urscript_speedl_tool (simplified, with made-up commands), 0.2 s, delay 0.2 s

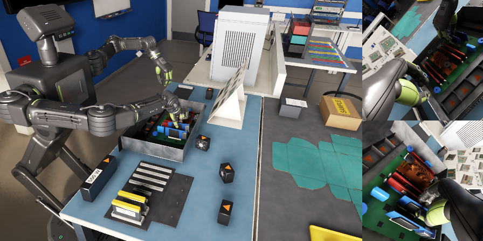R 2 665 959, 11 99 -1, 31 -2 95, 5, tips 15 37 124, 23 56 126, 6 57 125, -10 43 55, -22 42 51. L -80 553 1194, 1 100 0, -84 1 54, 13, tips 15 -33 125, 24 -61 125, 7 -61 125, -10 -40 66, -22 -39 60. Base. Camera 745, 2 56 83, 100 -3 0

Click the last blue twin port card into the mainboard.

right: speedl(in_tool([0.002, 0.008, 0.002, 0.00, 0.00, 0.00]), a=5)
right: rq_move(255)
right: set_thumb([0.000, 0.000, 0.000])
right: set_index([0.000, 0.000, 0.000])
right: set_middle([0.000, 0.000, 0.000])
right: set_ring([0.000, 0.000, 0.000])
right: set_little([0.000, 0.000, 0.000])
left: speedl(in_tool([0.000, 0.000, 0.000, 0.00, 0.00, 0.00]), a=5)
left: rq_move(220)
left: set_thumb([0.000, 0.000, 0.000])
left: set_index([0.000, 0.000, 0.000])
left: set_middle([0.000, 0.000, 0.000])
left: set_ring([0.000, 0.000, 0.000])
left: set_little([0.000, 0.000, 0.000])
set_base([0.000, 0.000, 0.00])
